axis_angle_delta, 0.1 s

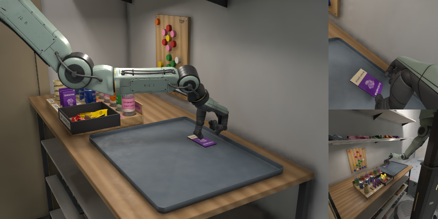R 739 219 43, -3 4 -100, 79 61 0, 38, tips 20 17 139, 20 95 140, 8 53 89, -13 49 79. Base. Camera 684 -979 523, -9 95 -31, 100 9 0

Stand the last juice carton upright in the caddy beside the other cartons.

position: -0.2 0.0 -0.9; rotation: -0.07 0.71 -0.70 0.7; gripper: 3.8; thumb: 0.0 0.0 0.0; index: 0.0 0.0 0.0; middle: 0.0 0.0 0.0; ring: 0.0 0.0 0.0
base: 0.0 0.0 0.0
